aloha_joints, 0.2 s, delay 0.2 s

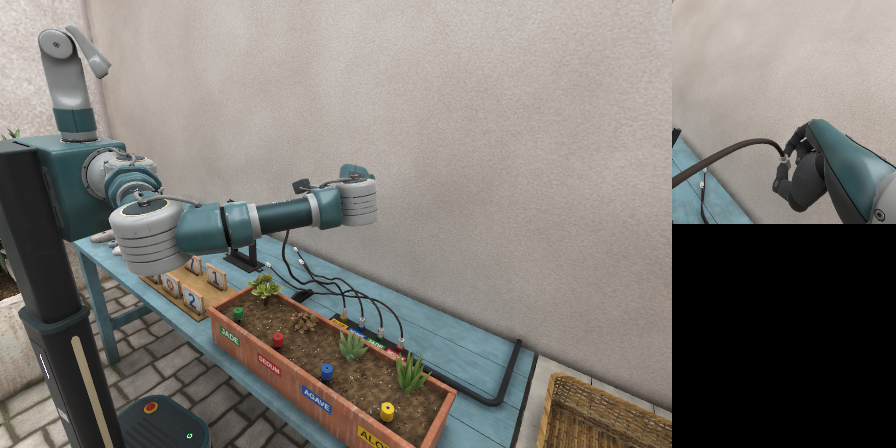R joints 87 121 -80 79 -11 72 110, 298 -584 435, 57 41 -71, 69 22 69, 3, tips 18 34 106, 18 59 108, 7 45 62, -10 43 56, -22 42 50. Torso joints 746. Base. Camera -375 -915 690, 82 42 -40, 48 -88 6
[1.510, 2.117, -1.392, 1.375, -0.199, 1.252, 1.921, 0.03, 0.018, 0.034, 0.106, 0.018, 0.059, 0.108, 0.007, 0.045, 0.062, -0.010, 0.043, 0.056, -0.022, 0.042, 0.050, 0.746, 0.000, 0.000, 0.000]

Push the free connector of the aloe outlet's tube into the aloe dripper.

[1.433, 2.282, -1.425, 1.290, -0.167, 1.090, 2.129, 0.00, 0.018, 0.043, 0.101, 0.020, 0.049, 0.102, 0.007, 0.045, 0.062, -0.010, 0.044, 0.055, -0.022, 0.042, 0.051, 0.746, 0.000, 0.000, 0.000]
